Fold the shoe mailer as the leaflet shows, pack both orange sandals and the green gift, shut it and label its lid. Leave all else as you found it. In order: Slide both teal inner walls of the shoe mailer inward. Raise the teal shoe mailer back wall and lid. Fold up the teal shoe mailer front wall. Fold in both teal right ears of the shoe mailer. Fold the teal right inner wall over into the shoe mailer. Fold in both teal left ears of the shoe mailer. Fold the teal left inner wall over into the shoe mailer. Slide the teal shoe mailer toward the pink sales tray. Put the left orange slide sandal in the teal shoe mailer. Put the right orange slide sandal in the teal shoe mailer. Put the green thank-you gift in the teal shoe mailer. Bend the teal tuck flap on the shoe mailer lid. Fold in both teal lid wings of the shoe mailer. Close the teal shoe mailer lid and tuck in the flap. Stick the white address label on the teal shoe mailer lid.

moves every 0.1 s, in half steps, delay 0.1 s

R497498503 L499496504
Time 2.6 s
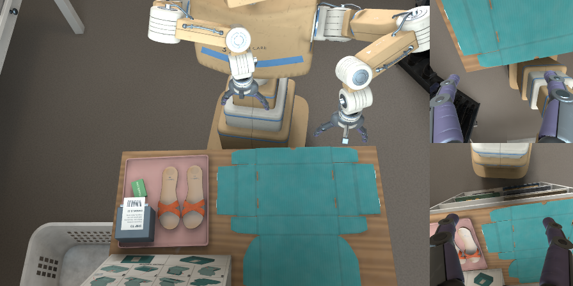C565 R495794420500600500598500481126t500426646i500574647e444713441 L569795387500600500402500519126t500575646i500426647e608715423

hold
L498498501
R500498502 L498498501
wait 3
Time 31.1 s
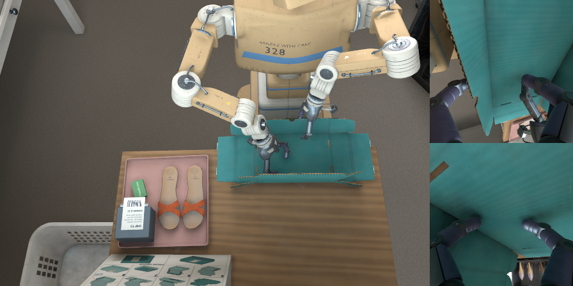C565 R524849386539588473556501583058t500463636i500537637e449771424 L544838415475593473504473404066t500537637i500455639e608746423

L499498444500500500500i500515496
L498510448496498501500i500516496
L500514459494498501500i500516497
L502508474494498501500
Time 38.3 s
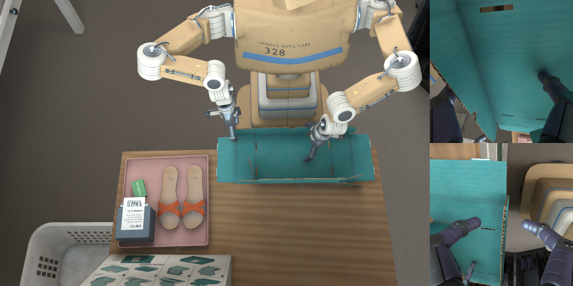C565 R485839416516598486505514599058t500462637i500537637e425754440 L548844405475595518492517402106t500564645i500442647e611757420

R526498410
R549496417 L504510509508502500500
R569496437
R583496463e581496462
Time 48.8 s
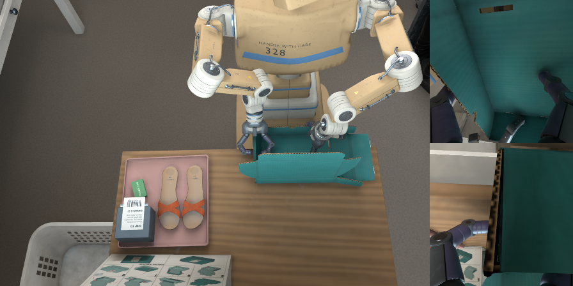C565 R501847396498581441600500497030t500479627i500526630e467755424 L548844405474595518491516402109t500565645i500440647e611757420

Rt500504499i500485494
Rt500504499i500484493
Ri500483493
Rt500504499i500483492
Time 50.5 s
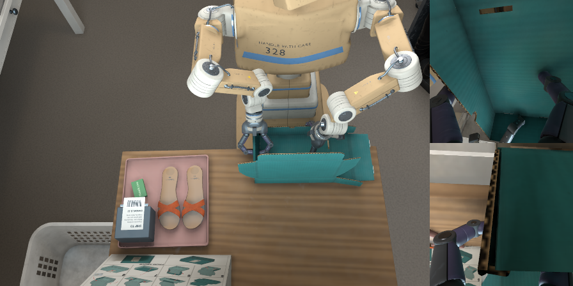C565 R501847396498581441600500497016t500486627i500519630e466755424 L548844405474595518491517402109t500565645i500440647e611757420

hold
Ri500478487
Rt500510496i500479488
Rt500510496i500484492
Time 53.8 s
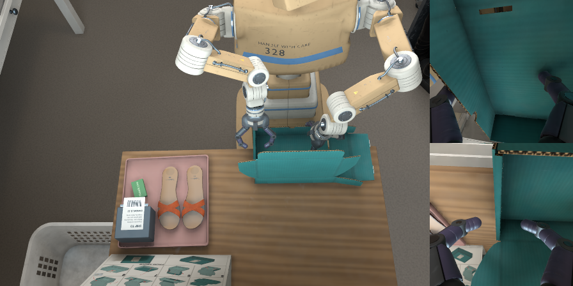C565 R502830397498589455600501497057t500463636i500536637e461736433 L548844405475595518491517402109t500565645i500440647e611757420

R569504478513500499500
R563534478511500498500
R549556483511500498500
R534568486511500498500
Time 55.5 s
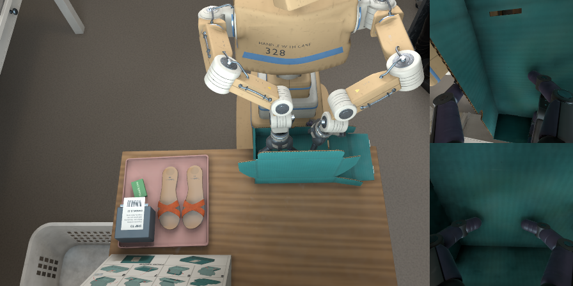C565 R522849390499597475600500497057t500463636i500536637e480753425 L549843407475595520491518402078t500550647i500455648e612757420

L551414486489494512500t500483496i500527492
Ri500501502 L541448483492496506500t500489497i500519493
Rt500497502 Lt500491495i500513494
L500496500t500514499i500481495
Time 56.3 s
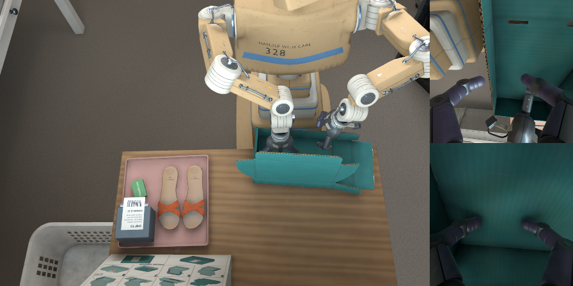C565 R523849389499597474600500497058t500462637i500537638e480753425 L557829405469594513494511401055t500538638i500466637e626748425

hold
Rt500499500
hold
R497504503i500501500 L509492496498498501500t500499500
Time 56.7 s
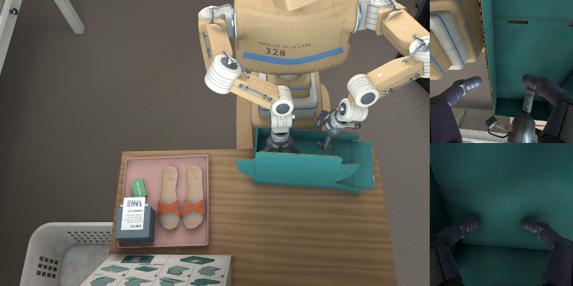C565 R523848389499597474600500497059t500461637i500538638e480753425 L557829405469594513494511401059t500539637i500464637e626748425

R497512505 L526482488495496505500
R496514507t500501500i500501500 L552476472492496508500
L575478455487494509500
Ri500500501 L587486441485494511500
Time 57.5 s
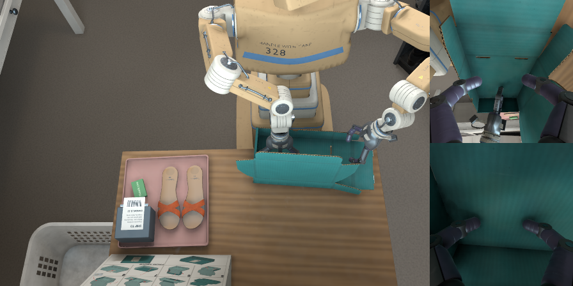C565 R522849389499596474600500497060t500462636i500539637e480754425 L583826386456590497501497400058t500538637i500464637e646750432

L549542417485492511500
Ri500497501 L526552418483492510500
Rt500501502 L505562419483492512500
L474552455487494509500
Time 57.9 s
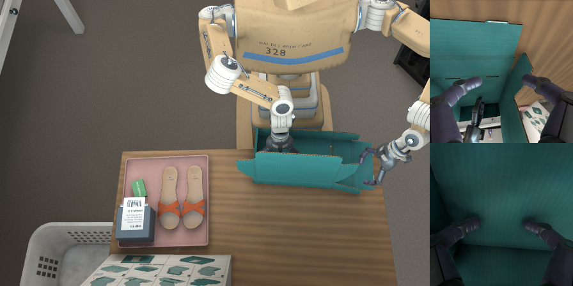C565 R522849389499596474600501497060t500462637i500539637e480753425 L592836368450585485506486401058t500538637i500464637e648759431

Ri500496501 L447532506e490522489
L451514550499500496500
Rt500503501 L465508582504506491500
Rt500506501 L473504592506506483500t500496500
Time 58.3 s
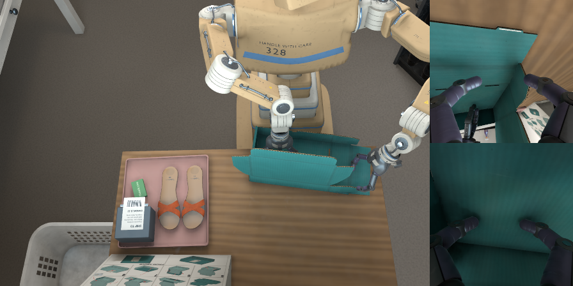C565 R522849389497596474600502496059t500458637i500534637e480753425 L586843370450584481509483402060t500540637i500464637e648765429

Rt500507501i500501502 L468504595506506477500t500497500
Rt500508501i500502502 L452500585504504474500t500498500
Rt500508500i500502502 L436494569504504474500
Rt500509500i500502502 L421492544504502474500t500501500e403466460
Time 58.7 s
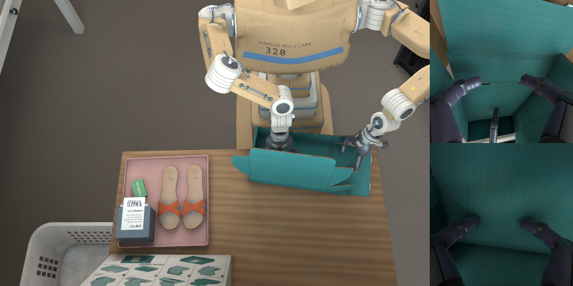C565 R521849389497596474600502496059t500459638i500535637e480753425 L578844388463591484504485401056t500536637i500464637e647760430

Rt500509499i500503501 L415492520504502474500i500499500e380464460
Rt500508499 L418492496503500478500
Rt500507500i500504502 L429494478503500480500
Ri500504502 L449494473501500486500
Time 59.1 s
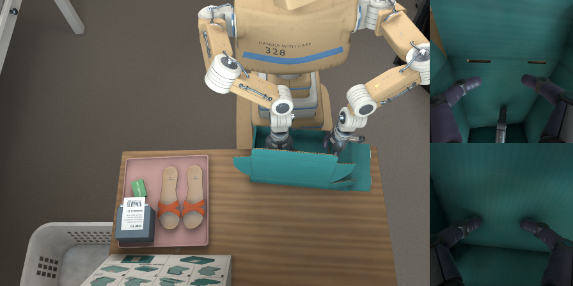C565 R522849390498597474600502497055t500463637i500535637e480753425 L564843391477596487501487401057t500537637i500463637e625754422

Ri500505502 L469496476500500490500
L511496505
Rt500504501i500505503 L560494541495500503500
Rt500503501 L600488545
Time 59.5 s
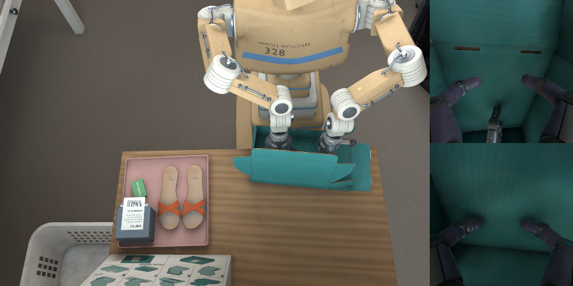C565 R521849390498597474600501497054t500465636i500536636e480753425 L560842388485598488500488401058t500537637i500463637e613753421

Ri500505503 L618484521
Rt500502501 L603466515e593478539
Ri500506503 L569438527502500500500e570464544
Ri500507503 L543428552e553456546
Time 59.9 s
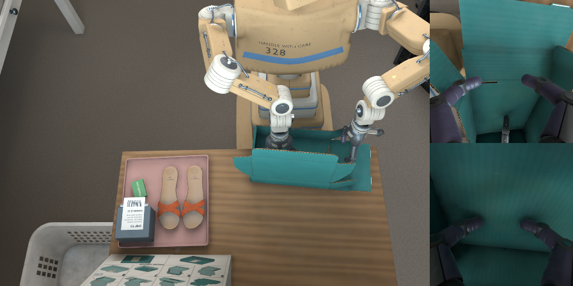C565 R522849390498597474600501497054t500464637i500535637e479753425 L582837394482597486500486401058t500537637i500463637e636750427

Rt500501501 L527440573e543462543
Rt500501500 L514470586e535478533
Ri500508503 L505504590e524496518
L498542567e508520494
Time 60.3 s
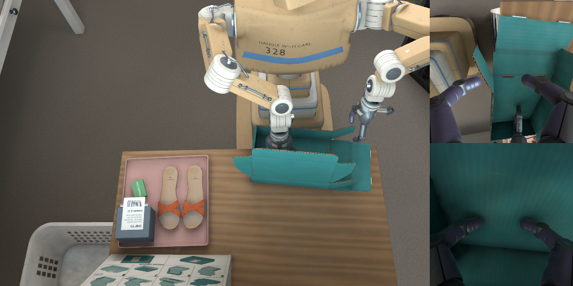C565 R522849390499597474600501497054t500464636i500535637e479753425 L587828409482597486500485401058t500537637i500463637e647743437

Ri500509503 L495572530e492540473
Rt500501500i500510503 L495564480
L496530439
Rt500502500i500511503 L486508414
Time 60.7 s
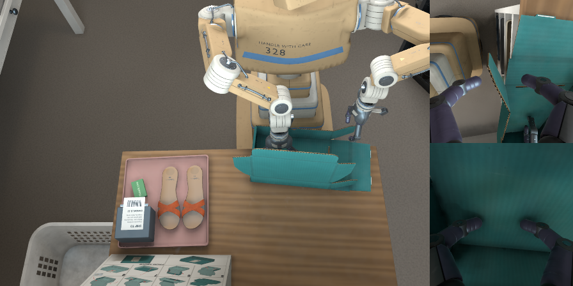C565 R522849390499597474600500497054t500464636i500535637e479754425 L587840411483598487500487401058t500537637i500463637e647749433

L471500410
Rt500502499i500512503 L447496421
L426496441i500501500
R501510502500500500500t500502499i500513503 L413496468e416498471
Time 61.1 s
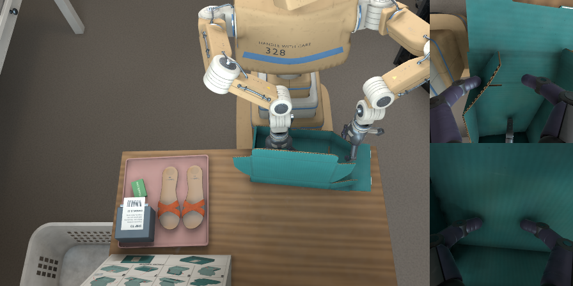C565 R522849390499597474600500497053t500465635i500535636e479754425 L579840394483598488500488401059t500537637i500462637e637752427

L407496494
Ri500514504 L418496517
Ri500514504 L430498532
Ri500515504 L455498532
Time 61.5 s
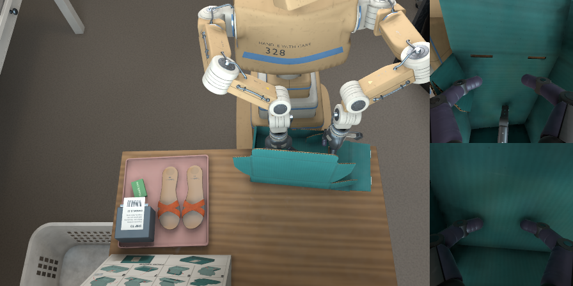C565 R522849390500597474600499497053t500466634i500535636e478754425 L561840393483598487500487401057t500537637i500464637e621751422

L478498523
Rt500499500i500515505 L516500500i500496500
L557500471i500495500
Rt500498502 L591496465i500496500
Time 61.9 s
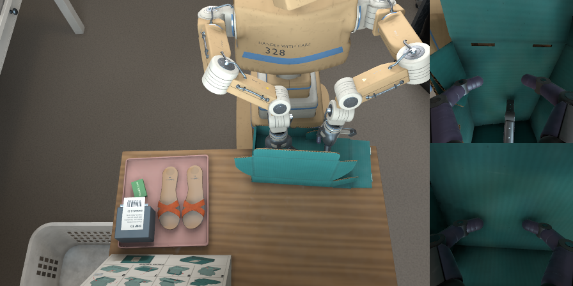C565 R522849390501597474600498497056t500466634i500538636e478754425 L560840394483598487500487401057t500537637i500465637e618752422

Rt500497502 L608490479i500497500
Ri500512504 L580490495i500499500e565492522
Rt500497502i500512504 L535494500i500501500e524490512
Rt500497502 Le502500500
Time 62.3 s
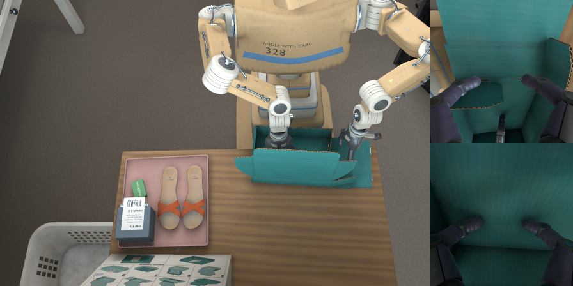C565 R522849390501597474600499497056t500465635i500537637e478754425 L578839390482597487500486401059t500537637i500462637e633751426

hold
Rt500496502
Rt500495502
hold
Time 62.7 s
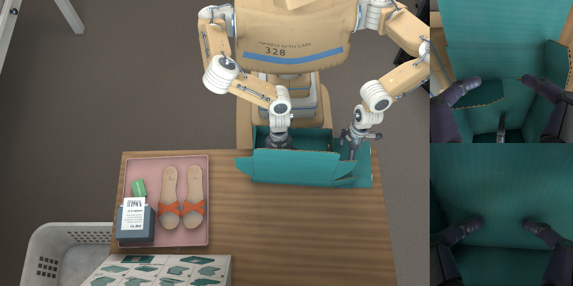C565 R522849390500597474600499497056t500465636i500537637e478753425 L578839390482598487500487401058t500537637i500463637e634751426

Rt500494502
L498498501
hold
L498498501
Rt500496501i500511503
hold
L511498498499500504500
L550496488498502518500
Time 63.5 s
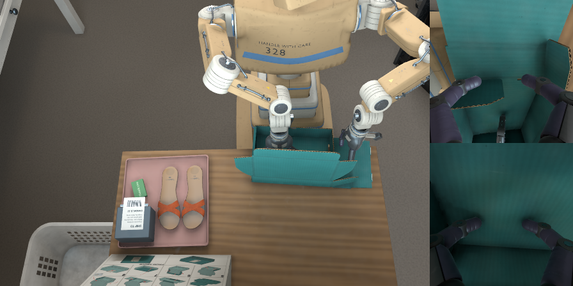C565 R522849390500597474600499497058t500463636i500538638e479753425 L578839390482598487500487401058t500537637i500463637e633751426

Ri500510503 L581498472497504530500
L579502447495506536500
L554506423495506536500
Ri500510503 L523510405495506536500
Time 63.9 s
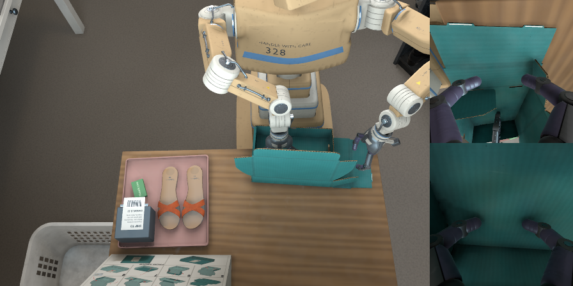C565 R522849390500597474600499497058t500463636i500538638e478753425 L590839384465593486500485401058t500537637i500463637e650757433

L488510417495506530500
Rt500497502 L453510464496502517500
Ri500509503 L437510513500500502500e481506485
L446508542503502486500
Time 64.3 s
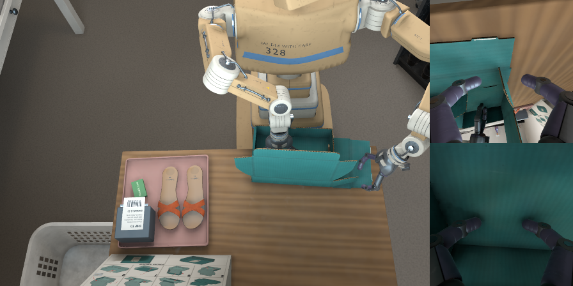C565 R522849390500597474600499497058t500463636i500538638e478753425 L589842368446583486500483402058t500537637i500463637e648766429

L462504554503504478500
L468500564502504476500
L461498569501502478500
L444496562501500478500
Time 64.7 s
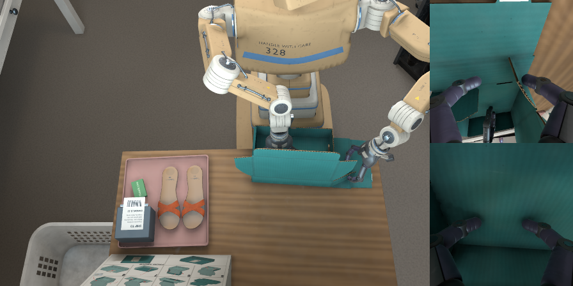C565 R522849390500597474600499497058t500463636i500538638e479753425 L581844379457589488496485401058t500538637i500463637e645762428

Ri500508502 L428498548501502478500
L417496527501502478500
L416498508501502478500e380478470
L424496490501500480500
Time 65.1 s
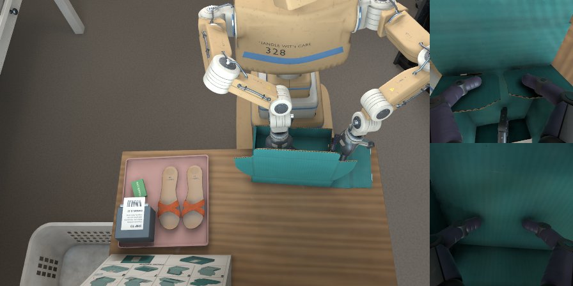C565 R522849390500597474600499497058t500463636i500538637e479753425 L568843389471595489493486401059t500538637i500463637e631757423

L439496479500500484500
Ri500507502 L460496480500500490500
Rt500496502 L492496492499500494500
L541496516498500501500
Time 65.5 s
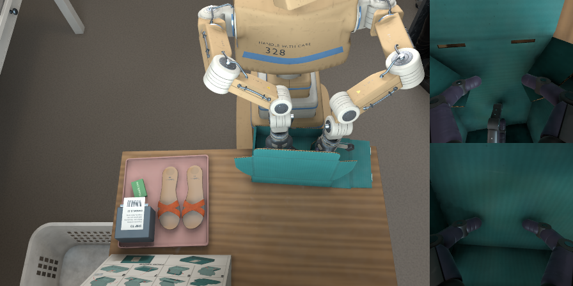C565 R522849390500597474600499497058t500463636i500538637e479753425 L555843385483598490491488401058t500537637i500463637e610755420

R500512502i500506503 L585492531497500505500
L608486520
Ri500505503 L602484502
L561488496
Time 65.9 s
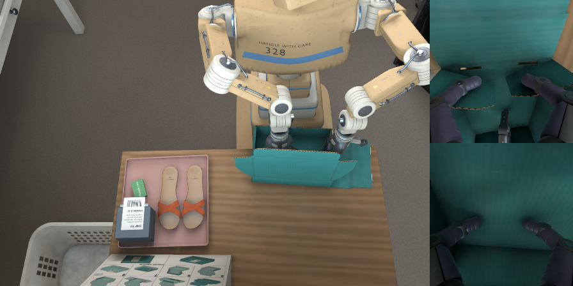C565 R522849390500597474600500497058t500463636i500538637e479753425 L569842389481597488491486401058t500537637i500463637e626753423

hold
Rt500497502 L500498502
hold
hold
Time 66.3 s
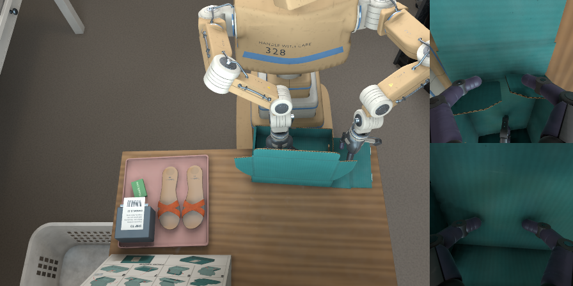C565 R522849390500597474600500497058t500463636i500538637e479753425 L577841388481597488491486401058t500537637i500463637e633753425

Ri500505502 L500498502
Lt500501501i500498503
L506486499492500500500t500513509i500487509
Rt500497502 L517470496484498500500t500525509i500475509
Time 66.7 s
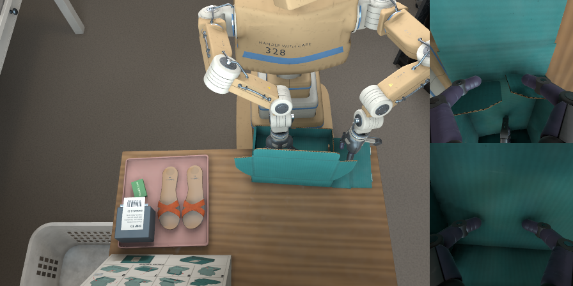C565 R522849390500597474600500497058t500463636i500538637e479753425 L578841388481597488491486401061t500538638i500461639e633753425

L523460489478498499500t500531507i500471506e526474521
L525460483478498497500t500520502
L522460479478498497500i500487500
L519462474478498499500t500505499
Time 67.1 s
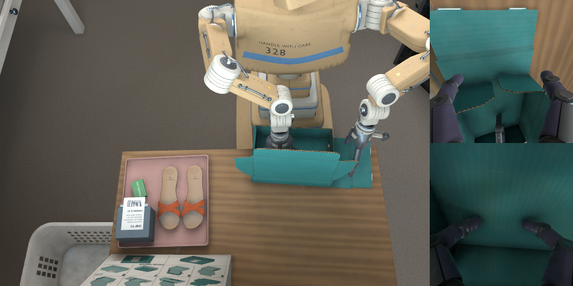C565 R522849390499597474600500497058t500463636i500538637e479753425 L583833385482595473492471405124t500570647i500430647e638748429

Ri500504502 L517468471478498499500t500505499
L516470467476498498500t500503500
Rt500498502 L513472464478498499500
L511472462478498499500
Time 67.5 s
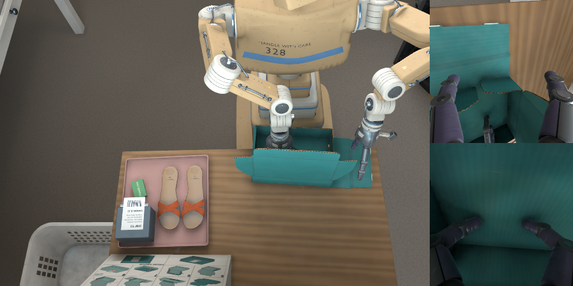C565 R522849390499597474600500497058t500463636i500538637e479753425 L587827378484589457493456411126t500575646i500426647e642746432

L511476462476498498500
L511478462476496498500
L510482459476496498500
Ri500503502 L509484457478498499500
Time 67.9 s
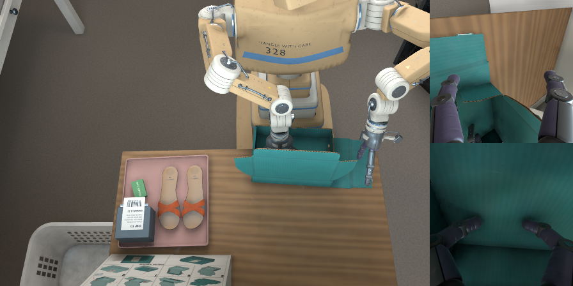C565 R522849390499597474600500497058t500463636i500538637e479753425 L590822369486581443494442419126t500575646i500426647e644746433

L507486456476498498500e499508496
L507488456476498498500e497508495
L505492456476498498500
L505496454476498498500
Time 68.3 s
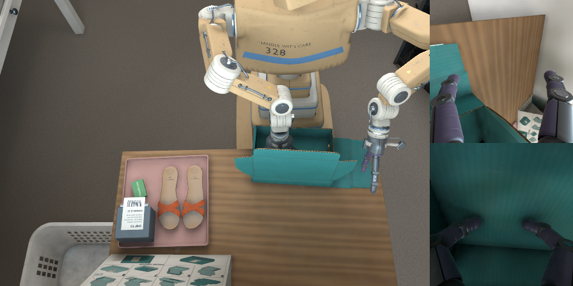C565 R522849390499597474600500497058t500463636i500538637e479753425 L591819359487570430495429430126t500575646i500426647e644748432

L505504454478498499500
L505510456476498498500
R498498501i500502502 L503524464476498498500
R498478501 L499536477476498498500
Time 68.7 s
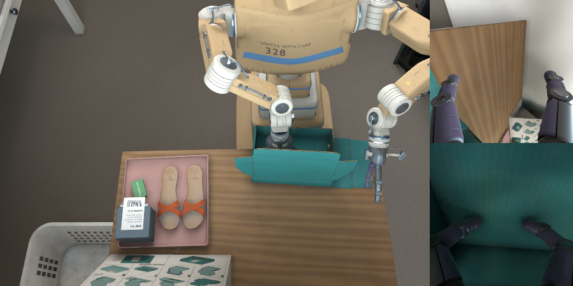C565 R522849390499597474600500497058t500463636i500538637e479754425 L593820349489560420495420441126t500575646i500426647e644753430

R498472501 L498542489482500500500
Rt500501499i500499499 L500542500e508548492
R499492504i500497499 L501536506e510544494
Ri500498499 L500532510
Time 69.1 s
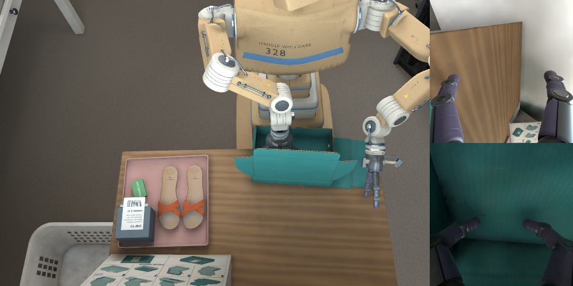C565 R522845390499597474600500497062t500461638i500539639e479751425 L593829345490550414494414450126t500575646i500426647e645762428

Ri500499499 L499520514502500500500
Ri500499499 L499508514506500499500
L500506516513498499500i500495498
L503506521517496498500i500492496
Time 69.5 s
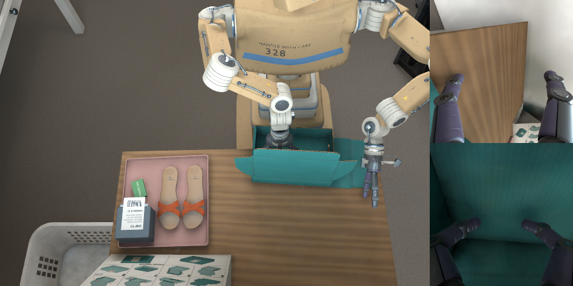C565 R522845390499597474600500497058t500462637i500537637e478751426 L593833347490552415494414449126t500575646i500432649e646766428

L506506524521494499500i500490496
L507506522523494497500i500487495
L509506523523492497500i500486494
L508508525521492497500i500485494
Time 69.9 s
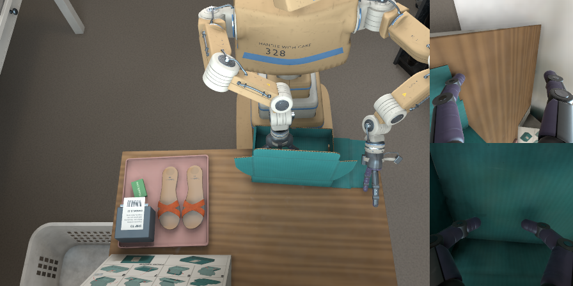C565 R522845390499597474600500497058t500462637i500537637e479751426 L595835351493562422496422438125t500575646i500434649e644763427

L506506524517494498500i500483493
L503504521i500483493
R497504503 L500504508i500482492
R495512503500502500500 L498502491i500481492
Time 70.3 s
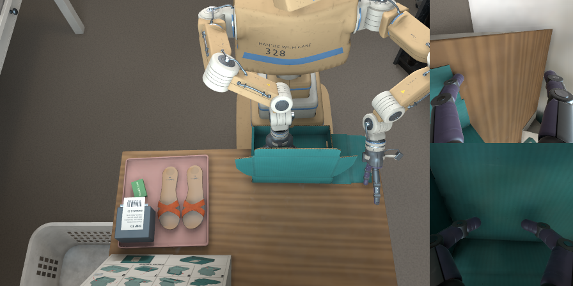C565 R522845390499597474600500497058t500462637i500537637e479751426 L596835355497570429498429430126t500575646i500432648e643761427

R494522501 L498492483i500482492
R496526499 L498480481i500484493
R500520502 L499478487
R499514504 L499482496i500498499
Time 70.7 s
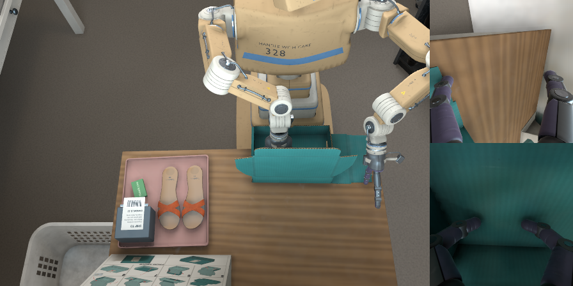C565 R521849389499597474600500496058t500462636i500537636e479754425 L596833351497571430498430429126t500575646i500415641e641760426

R499514504500500498500t500501501 Li500509505
Li500512506
Rt500501502i500501502 Lt500498500i500512505
R499512504 L503486523508490510500t500488500i500518502
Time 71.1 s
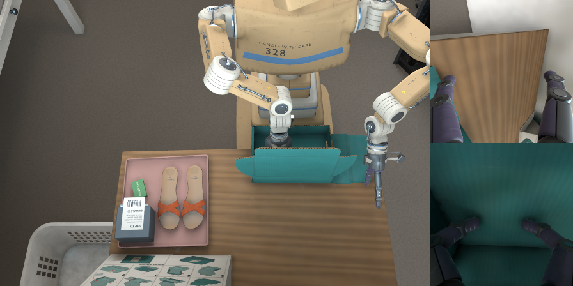C565 R521849389498597474600501496058t500461635i500537636e479754425 L596832351497571429498429429126t500575646i500422645e641760427

L509470554521478524500
Rt500502502 L514472576529470534500t500491499i500511499e531472524
Ri500501503 L514488586534466537500t500494499i500511499
Rt500502503 L512504587535466535500t500495500i500512500
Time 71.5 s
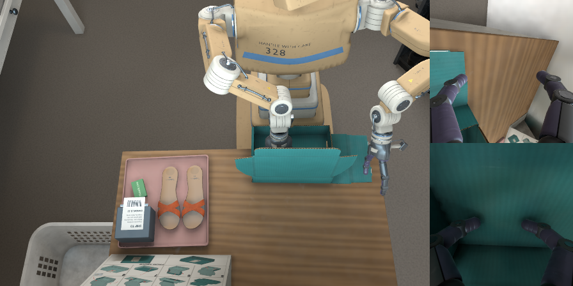C565 R521849389498597474600501496058t500462636i500537636e479754425 L598828363494580440522442421106t500562646i500440646e646756430

L512514587533466535500t500494500i500513500
L510520587532466537500t500493500i500513497
Rt500502502 L512526587534466537500t500492500i500513492
L510528587534466537500t500492500i500508494
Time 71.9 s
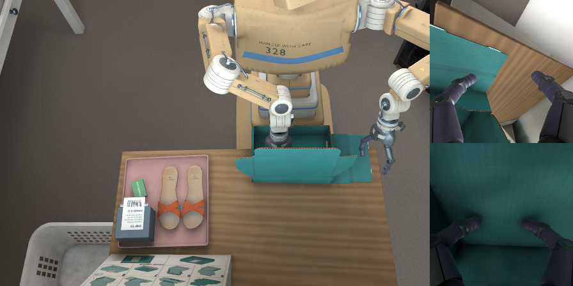C565 R521849390498597474600501496058t500462637i500537637e479754425 L601832382484589457554471421081t500554646i500456645e655757436

L508528584534466537500t500492500i500504494
L508530586534466537500t500492496
Rt500502501 L509532582532468537500t500491492e553532562
Ri500502501 L509534582532468537500t500495496i500503499
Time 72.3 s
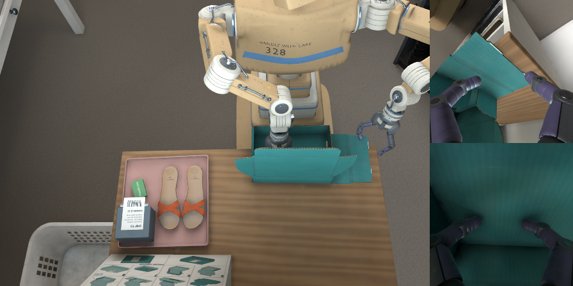C565 R521849390498597474600501496058t500462637i500537637e479754425 L602838397471591470573501432065t500544645i500463638e667765446

L509536582534468537500t500495503i500511498
Rt500502501 L509544562532472539500t500501501i500499500
L512558534527476540500t500497497i500501500
L516566512525480541500t500493496i500506498
